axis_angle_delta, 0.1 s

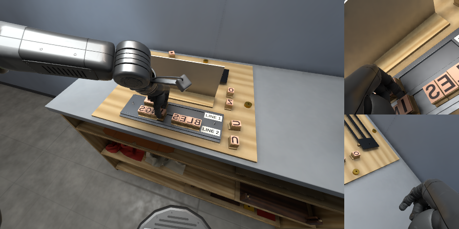R 387 -403 1106, 0 0 -100, 99 17 0, 25, tips 15 19 124, 15 75 125, 7 43 74, -10 40 66, -22 39 59. L 450 88 910, -16 4 -99, -97 20 16, 14, tips 15 -27 124, 15 -67 125, 6 -45 63, -10 -42 56, -22 -41 51. Base. Head 7 42. Camera 147 8 1271, 63 9 -77, 12 -99 -2

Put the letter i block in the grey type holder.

right position: 0.0 0.0 0.0; gripper: 2.5; thumb: 0.0 0.0 0.0; index: 0.0 -0.1 0.0; middle: 0.0 0.0 0.0; little: 0.0 0.0 0.0
left position: 0.1 0.1 -0.1; rotation: -0.30 -0.96 0.00 1.1; gripper: 0.0; thumb: 0.0 -1.1 -0.3; index: 0.1 0.9 -0.3; middle: 0.0 0.1 0.1; ring: 0.0 0.1 0.1; little: 0.0 0.0 0.0
base: 0.0 0.0 0.0
